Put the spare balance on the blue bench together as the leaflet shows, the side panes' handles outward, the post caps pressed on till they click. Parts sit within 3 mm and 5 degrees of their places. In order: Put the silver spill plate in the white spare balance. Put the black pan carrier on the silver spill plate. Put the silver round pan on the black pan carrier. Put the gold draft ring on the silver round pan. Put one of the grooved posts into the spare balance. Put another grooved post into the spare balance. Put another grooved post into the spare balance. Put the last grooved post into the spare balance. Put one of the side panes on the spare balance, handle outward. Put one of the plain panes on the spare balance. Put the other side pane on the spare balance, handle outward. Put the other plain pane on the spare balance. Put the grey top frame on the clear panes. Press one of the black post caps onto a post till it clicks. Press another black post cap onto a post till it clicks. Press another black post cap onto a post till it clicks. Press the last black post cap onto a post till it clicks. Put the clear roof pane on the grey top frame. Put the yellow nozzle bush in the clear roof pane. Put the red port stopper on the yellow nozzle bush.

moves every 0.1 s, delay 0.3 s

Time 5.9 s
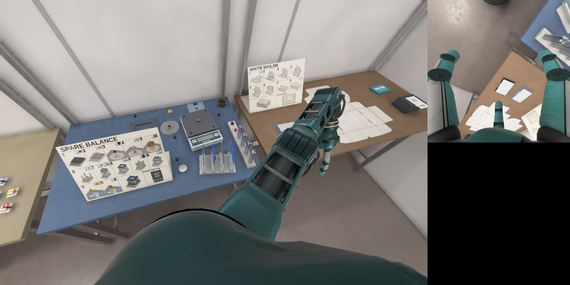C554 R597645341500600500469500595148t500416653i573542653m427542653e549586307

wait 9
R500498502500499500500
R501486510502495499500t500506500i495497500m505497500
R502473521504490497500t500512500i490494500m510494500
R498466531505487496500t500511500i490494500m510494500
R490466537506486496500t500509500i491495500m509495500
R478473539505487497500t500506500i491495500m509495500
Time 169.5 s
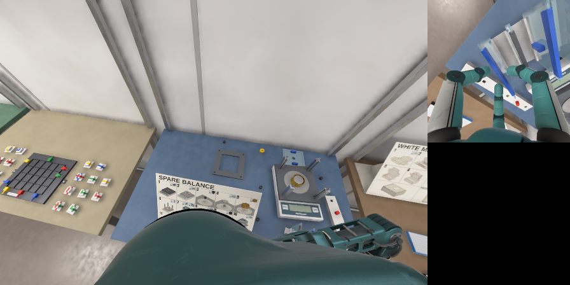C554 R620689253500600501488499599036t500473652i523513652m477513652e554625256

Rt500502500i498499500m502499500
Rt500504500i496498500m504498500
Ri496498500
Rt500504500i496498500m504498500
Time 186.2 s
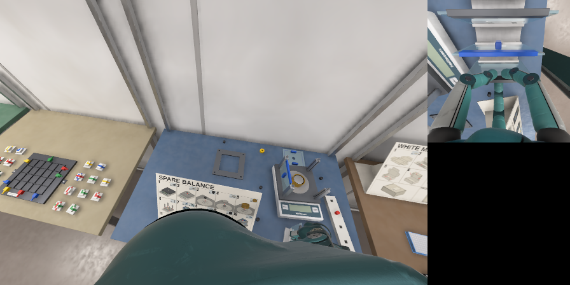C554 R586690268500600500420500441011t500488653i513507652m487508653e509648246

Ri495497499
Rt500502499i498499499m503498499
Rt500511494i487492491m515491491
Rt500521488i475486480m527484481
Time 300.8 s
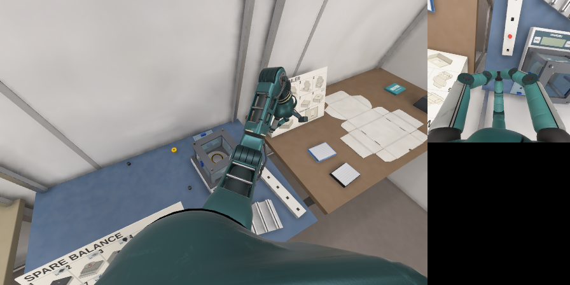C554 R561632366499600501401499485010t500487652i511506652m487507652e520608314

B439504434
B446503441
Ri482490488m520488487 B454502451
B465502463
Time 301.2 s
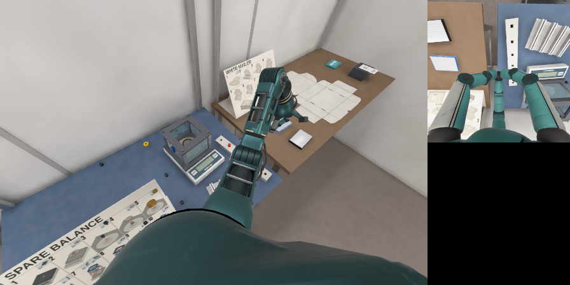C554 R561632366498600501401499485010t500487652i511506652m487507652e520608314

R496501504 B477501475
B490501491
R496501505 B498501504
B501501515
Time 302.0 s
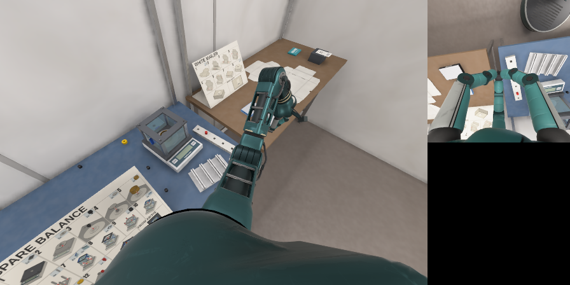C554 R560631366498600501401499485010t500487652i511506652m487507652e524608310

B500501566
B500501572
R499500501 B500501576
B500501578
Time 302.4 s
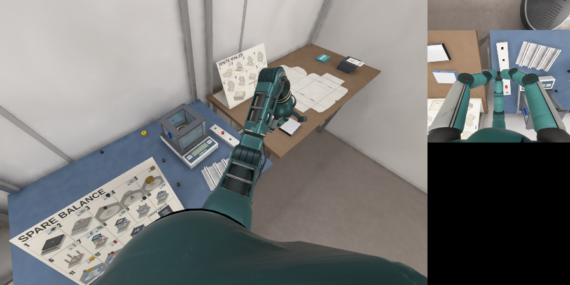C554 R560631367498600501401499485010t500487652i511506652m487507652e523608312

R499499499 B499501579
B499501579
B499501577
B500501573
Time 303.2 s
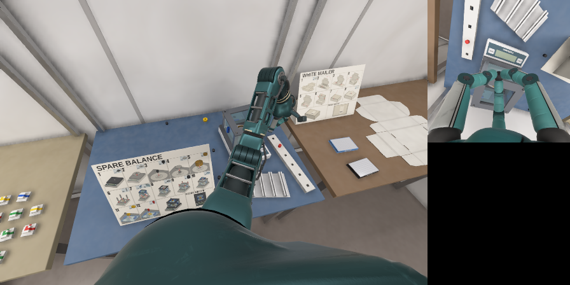C554 R560631367499600501401499485010t500487652i511506652m487507652e523608311

Ri481491488m519487487 B499501528
R501500500i481491488m519487487 B499501516
R502500500i481491488m519487487 B502501505
Ri481491488m519487487 B510501495
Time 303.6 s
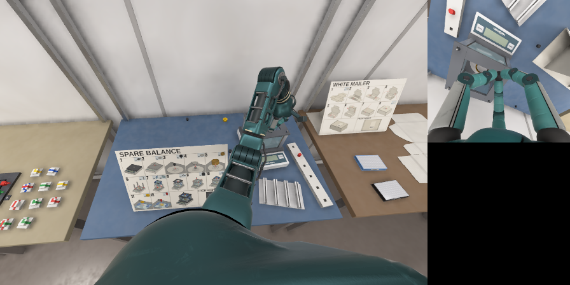C554 R560631367499600501401499485010t500487652i511506652m488507652e524608311

Ri481491488m519487487 B522501484
Ri481491488m519487487 B534500472
R499502504i481491488m519487487 B545499461
Ri481491489m519487487 B554498456
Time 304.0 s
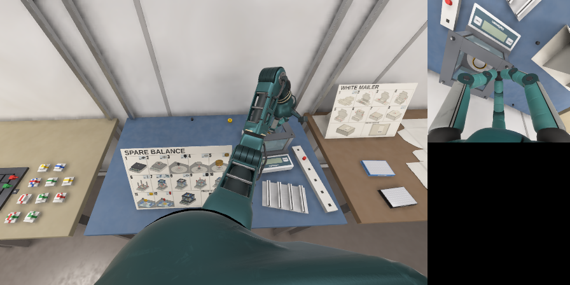C554 R560631367498600501401499485010t500487652i511506652m488507652e523608311

R501502502t499515492i481491489m519487487 B561497453
Rt499515492i481491488m519487487 B565496451
Ri481491488m519487487 B565496453
Ri481491488m519487487 B562496457
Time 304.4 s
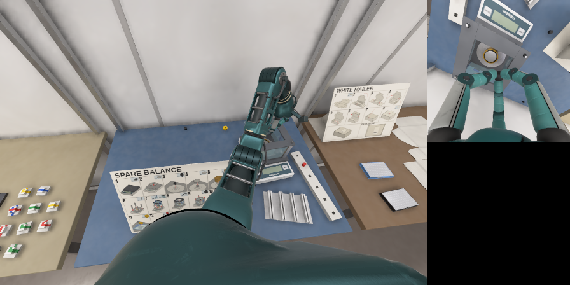C554 R561631366499600501401499485010t500487652i511506652m488507652e523608308

Ri481491488m519487487 B557496461
Ri481491488m519487487 B549496467
Ri481491488m519487487 B539497476
Rt499514492i481491488m519487487 B526497485
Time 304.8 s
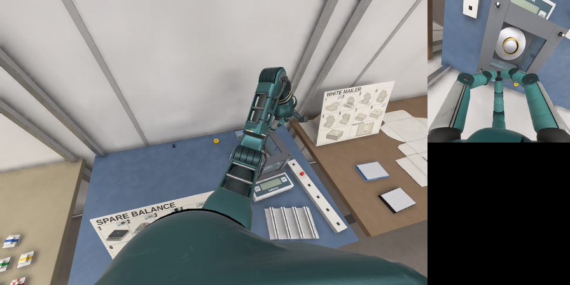C554 R561632366499600501401499485010t500488652i511506652m488507652e523608308

R499498497t499514492i481491488m519487487 B513498494
Rt499514492i481491488m519487487
Rt499514492i481491488m519487487
Rt499514492i481491488m519487487
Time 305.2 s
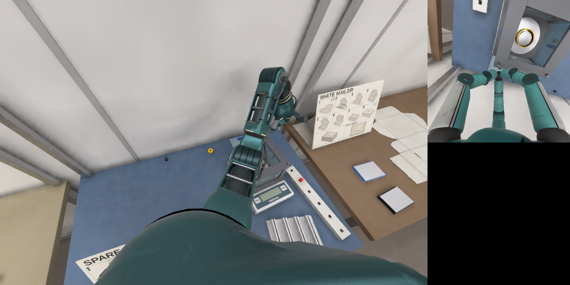C554 R561632366499600500401499485010t500488652i511506652m488507652e523608309

Rt499514492i481491488m519487487
Rt499514493i481491488m519487487
Rt499514493i481491488m519487487
Rt499514493i481491488m519487487
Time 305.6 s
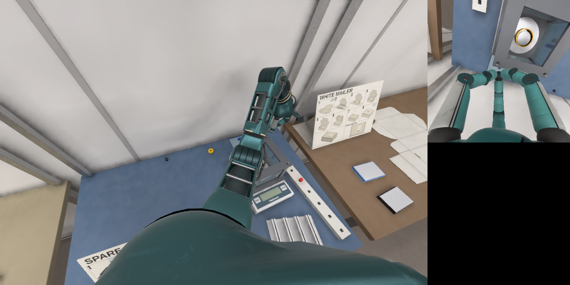C554 R560631367499600501401499485010t500488652i511506652m488507652e523608312

Rt499514492i481491488m519487487
Rt499514492i481491488m519487487
Rt499514492i481491488m519487487
R501503501t499514492i481491488m519487487 B500500500
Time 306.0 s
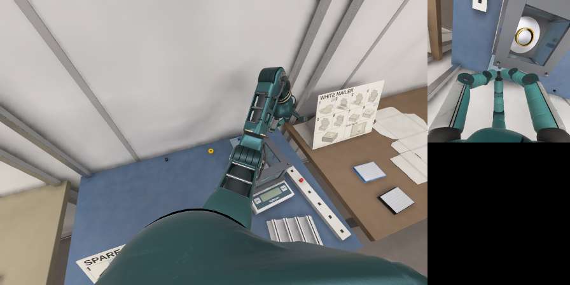C554 R560631366499600501401499485010t500487652i511506652m488507652e523608311

R502513500t499514493i481491488m519487487
R504521499t499514493i481491488m519487487
R503521499t499514493i481491488m519487487
R501516500500500499500t499514492i481491488m519487487
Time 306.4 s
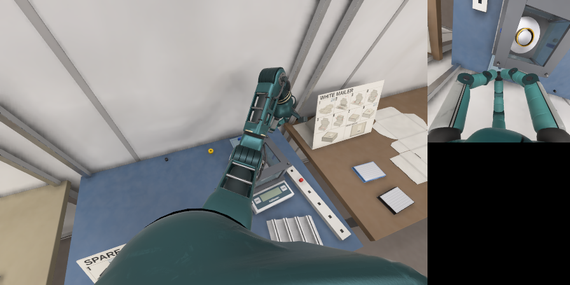C554 R561632366499600501401499485010t500488652i511506652m488507652e523608311

R500509500t499514492i481491488m519487487
Rt499514492i481491488m519487487
Rt499514493i481491488m519487487
Rt499514493i481491488m519487487
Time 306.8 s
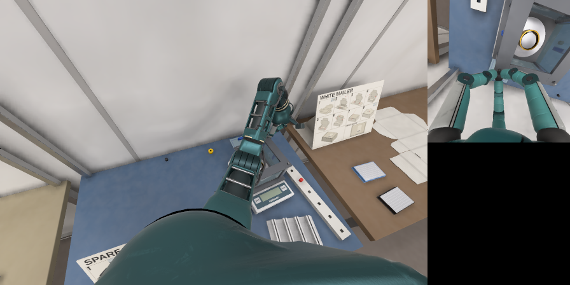C554 R562640366499600501401499485010t500487652i511506652m488507652e523612309

Rt499514493i481491488m519487487
Rt499514492i481491488m519487487
Rt499514492i481491488m519487487
Rt499514492i481491488m519487487
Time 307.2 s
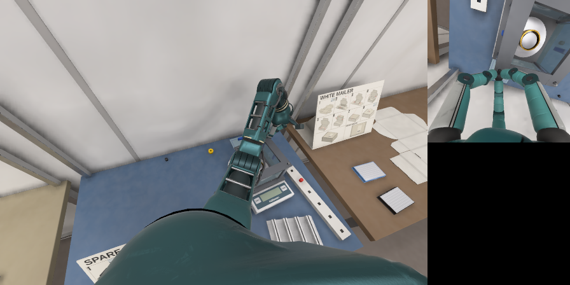C554 R562641366499600501401499485010t500487652i511506652m488507652e523612308

R499501500t499514493i481491488m519487487
R498505501t499514493i481491488m519487487
R497508501t499514493i481491488m519487487
R497507500t499514492i481491488m519487487
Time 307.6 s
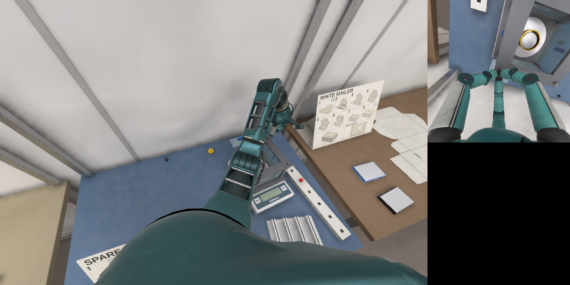C554 R562641366499600501401499485010t500488652i511506652m488507652e523612308

R499504500t499514492i481491488m519487487
R500504500t499514492i481491488m519487487
R500504500t499514493i481491488m519487487
Rt499514493i481491488m519487487
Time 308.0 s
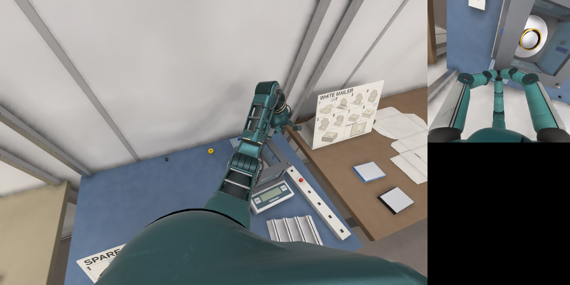C554 R561643366499600501401499485010t500487652i511506652m488507652e522613308

Rt499514493i481491488m519487487
Rt499514492i481491488m519487487
Rt499514492i481491488m519487487
R500501500t499514492i481491488m519487487
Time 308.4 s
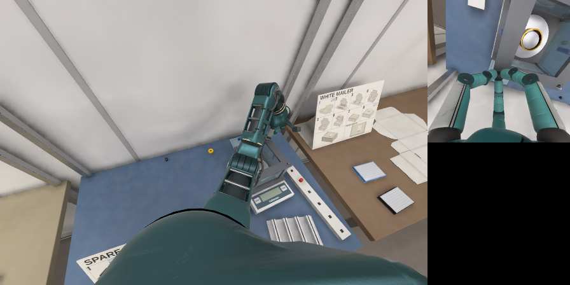C554 R561644366499600501401499485010t500487652i511506652m488507652e522614307

R500502500t499514493i481491488m519487487
R500504500t499514493i481491488m519487487
R500506500t499514493i481491488m519487487
R500507499t499514492i481491488m519487487
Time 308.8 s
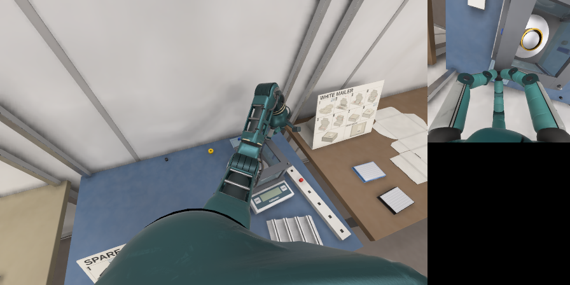C554 R561645367499600501401499485010t500488652i511506652m488507652e522614307

R500508499500500501500t499514492i481491488m519487487
R500511499t499514492i481491488m519487487
R500513500t499514493i481491489m519487487
R500514500t499514493i481491489m519487487
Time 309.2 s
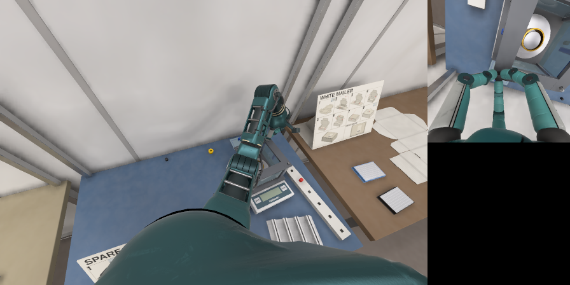C554 R561646367500600501401500485010t500488652i511506652m488507652e522614307

Ri481489488m519489488
R499511499
R499506499
R499502499
R500498500
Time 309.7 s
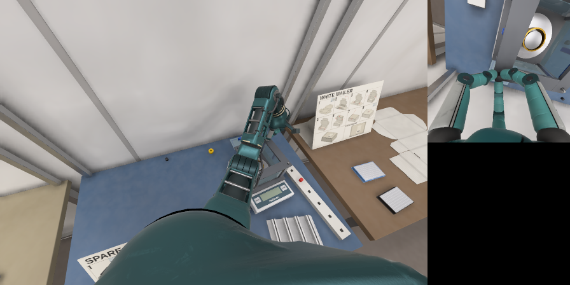C554 R561647368499600502401500485010t500488651i511506651m487507651e522615308

R500494500
R499492499
R499492499
hold
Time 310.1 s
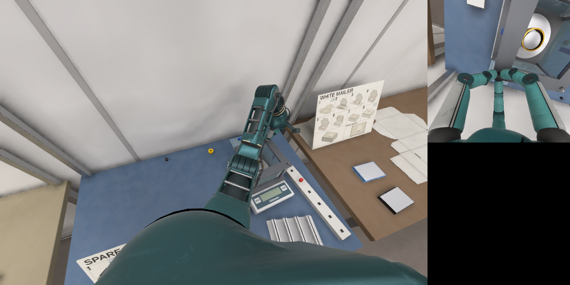C554 R561646366499600501401499485010t500488652i511506652m487507651e522614307

R500498500
hold
hold
hold
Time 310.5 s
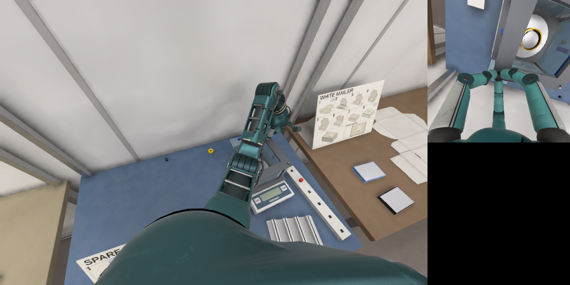C554 R561644366499600501401499485010t500488652i511506652m487507651e522614307

R500501500
R500504500
R500505500
R500505500
hold
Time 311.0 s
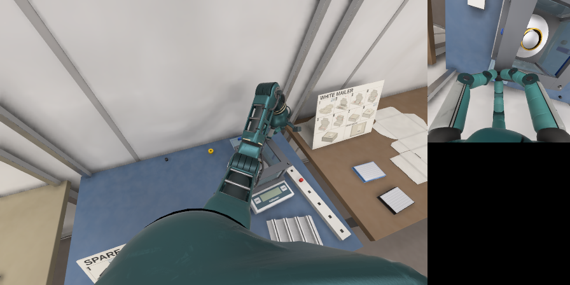C554 R561645366499600501401499485010t500488652i511506652m487507651e522614307

R499500499
hold
hold
Rt500511494i485491491m515491492
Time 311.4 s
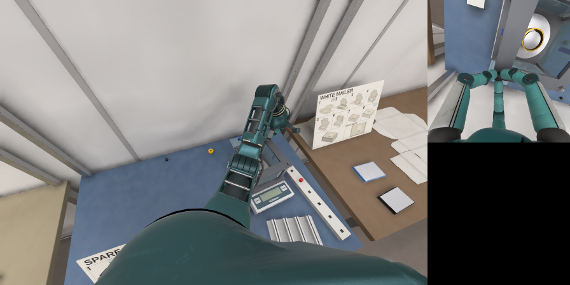C554 R561646367499600501401499485010t500488652i511506652m487507651e522614307

Rt500504498i495497497m505497497
Rt500499500i501500500m499500500
R500501500t500499500
Rt500498500i501501500m499501500
Rt500498500i502501500m498501500
Rt500494500i506503500m495503500
Rt500494500i506504500m495503500
Rt500495500m497502500
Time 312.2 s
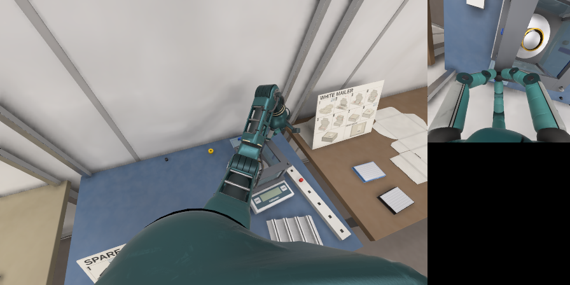C554 R561646367499600501401499485014t500485652i513507652m485508652e522614307

hold
R500498500
R500491500
R500484500
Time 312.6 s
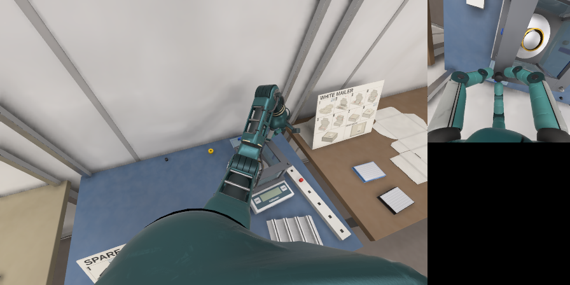C554 R561646366499600501401499485026t500479652i518511652m481511652e522614307

R500487500
hold
hold
hold
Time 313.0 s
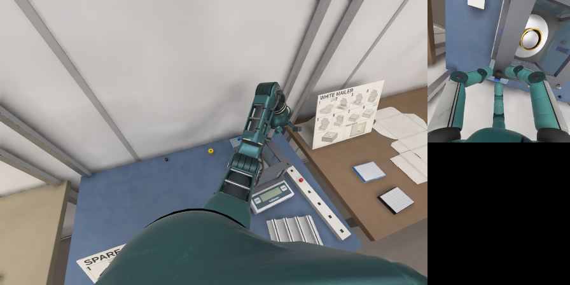C554 R561643366499600501401499485028t500478652i519511652m481511652e522613308

hold
R484494500500497499500
R467488501500494499500
R454488501500493500500
R448492501500492500500
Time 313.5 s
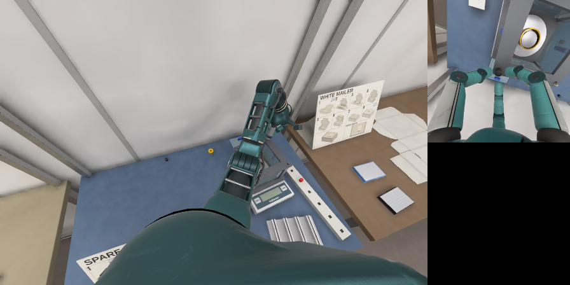C554 R560642366499600501401499485028t500478652i519511652m481511652e522613308

R445498501500491500500
R445501501500490500500
R446503500499490501500
R446503500499491501500
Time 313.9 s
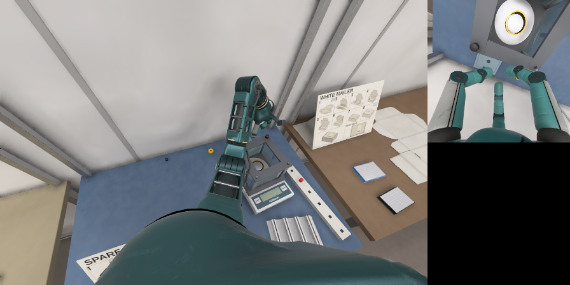C554 R540637367500600502404500473028t500478652i519511652m481511652e513616308

R445504500500490500500
R445504499500490500500
R445504497499490500500
R446503497499489500500
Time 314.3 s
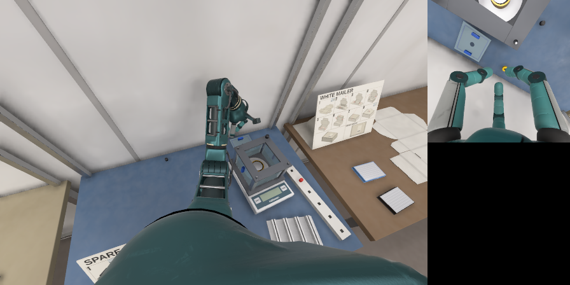C554 R517638367499600501408500460028t500478652i519511652m481511652e500620307

R446503497500489500500
R446503495500489500500
R446504493499489500500
R446505491499490499500
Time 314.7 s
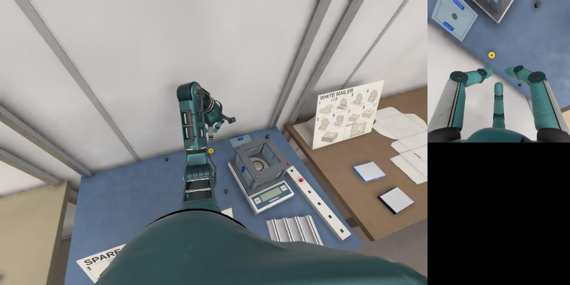C554 R494640366500600500416500446028t500478652i519511652m481511652e488622304

R447507489498491499500
R448509487498492498500
R451514485497494497500
R454520484496497497500
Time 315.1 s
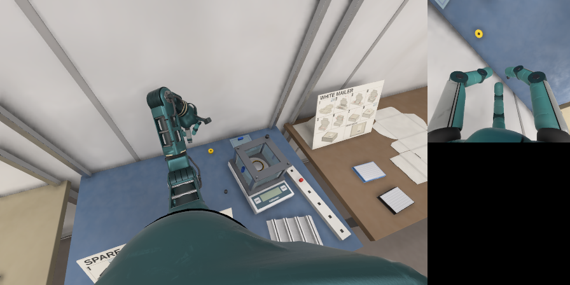C554 R470642362502600500425501434028t500478652i519511652m481511652e477623301

R459530487496499498500
R464538493497501499500
R472544502500500501500
R478547509502499503500
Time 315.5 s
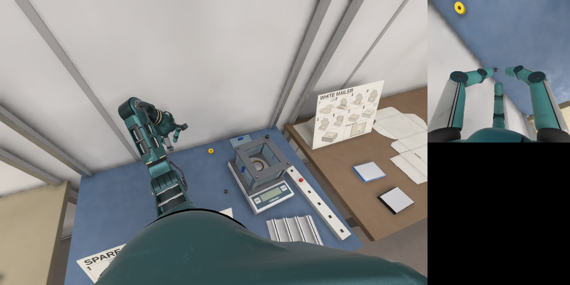C554 R450649356506600495430501428028t500478652i519511652m481511652e466622297

R485549514504498504500
R490548516505497505500
R495541513504497505500
R498532509503498504500
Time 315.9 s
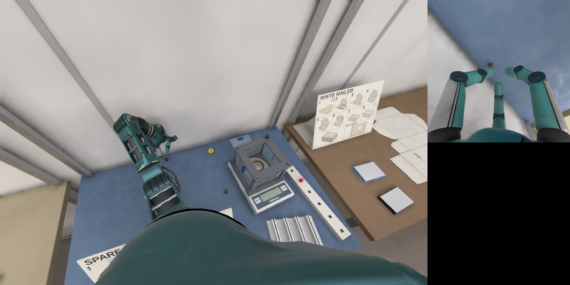C554 R439669357505600494431500428028t500478652i519511652m481511652e461622294

R500518505503499502500
hold
hold
hold
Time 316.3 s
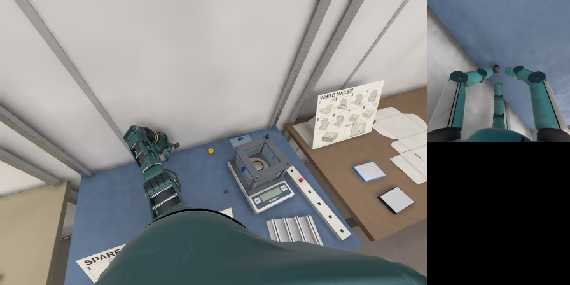C554 R436684362500600498433499426028t500478652i519511652m481511652e461622295

hold
R500506502
R500512503
R500514503
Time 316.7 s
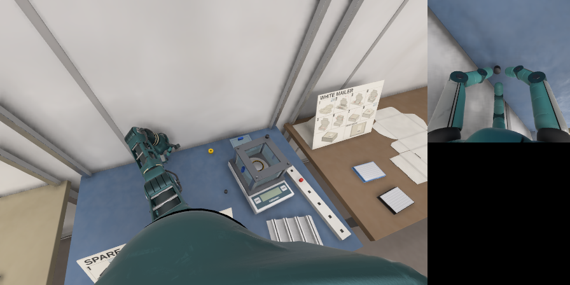C554 R436685362500600500433500425028t500478652i519511652m481511652e462622294

R500511501
R500507500
hold
hold
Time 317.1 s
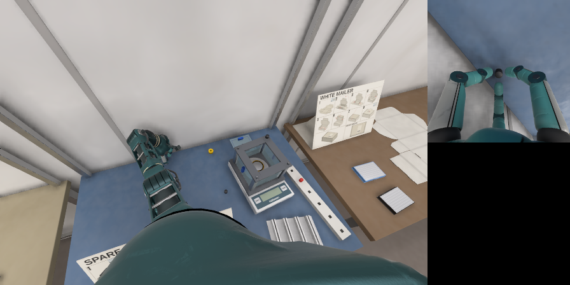C554 R436690363500600500433500425028t500478652i519511652m481511652e461621296

hold
Rt500504500i496498500m503498500
hold
Rt500504500m503498500
Rt500504500i496498500m504498500
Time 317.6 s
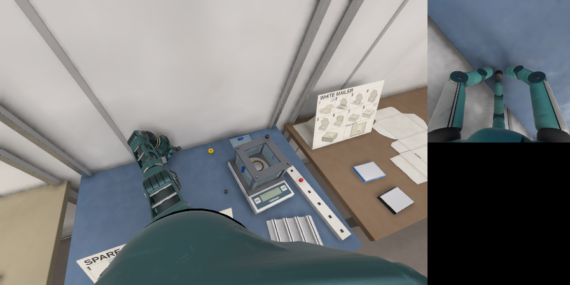C554 R436691363500600501433500425028t500478652i519511652m481511652e461620296

Rt500504500i496498500
Rt500504500i496498500m504498500
Rt500504500i496498500m504498500
Rt500499500i499499500m501500500
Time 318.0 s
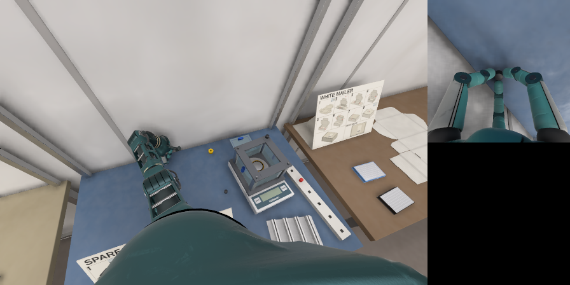C554 R436691363500600500433500425017t500484652i515509652m485509652e461621296

Rt500505497i492495495m508496495
Rt500511494i485491490m515491491
Rt500516492i481489487m519489488
Rt500515492
hold
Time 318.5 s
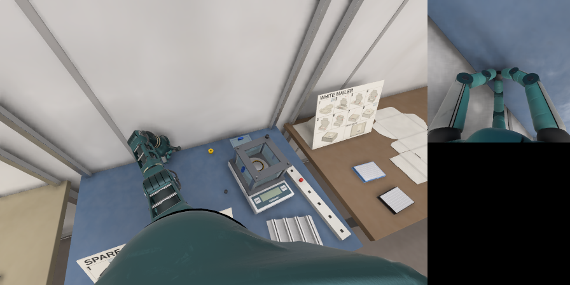C554 R436691363500600500433500425014t500485652i513507653m486508653e461620296

hold
R499490499
R497479497499501499500
R493469491499503498500
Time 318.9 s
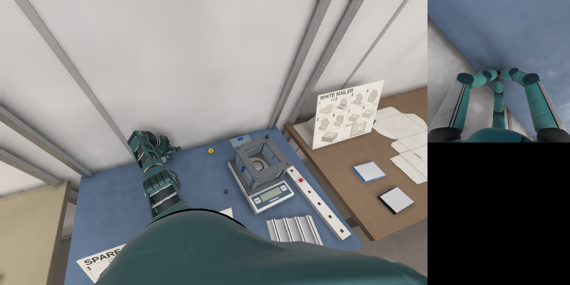C554 R436691363500600501433500425010t500487651i511506651m488507652e461621296

R488462484498504498500
R485458480499504498500
R483456480500504499500
R483455481501504500500
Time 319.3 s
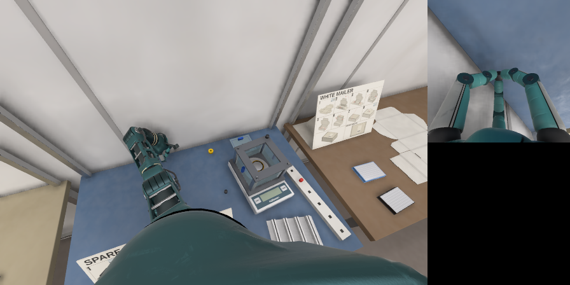C554 R435683361501600500432501427010t500487651i511506651m488507652e460621294

R484453484502502501500
R485452490505500503500
R486451495507498505500
R490450500510496507500
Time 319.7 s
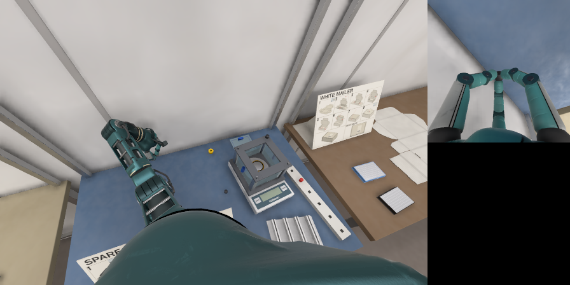C554 R429667354502600500428502431010t500487651i511506651m488507652e456621291

R493449503512494508500
R497450504513494508500
R500450505513496508500
R502450508512497507500
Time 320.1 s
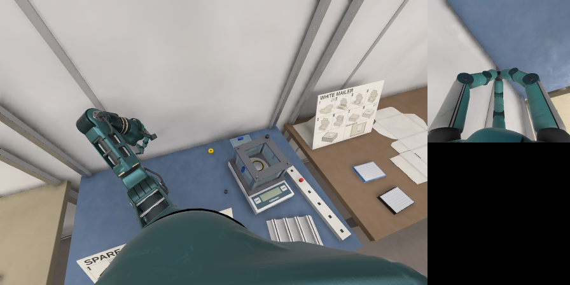C554 R422643351494599511429504429010t500487651i511506651m488507652e452620290

R502451511511497506500
R501451513510498505500
R500453513508499505500
R500460511506499504500t500513493i483490490m519488488
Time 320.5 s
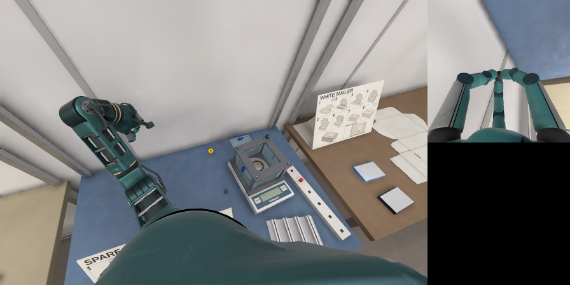C554 R421622353482594529434510426010t500487651i511506651m488507652e451618291

R500470508505499503500
R500484505
hold
R500500500
